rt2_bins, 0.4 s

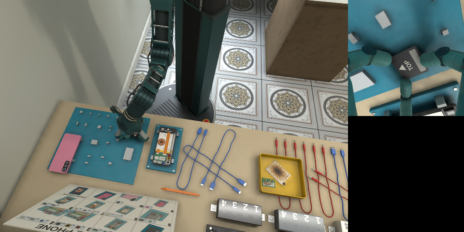R 423 179 6, 0 0 -100, -95 33 0, 45, tips 0 -31 137, 26 15 137, -26 15 136. Base. Camera 546 582 860, -31 -37 -88, -75 67 -1

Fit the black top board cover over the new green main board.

0 128 128 133 128 128 128 205 128 129 127 128 128 128 129 127 127 128 128 128
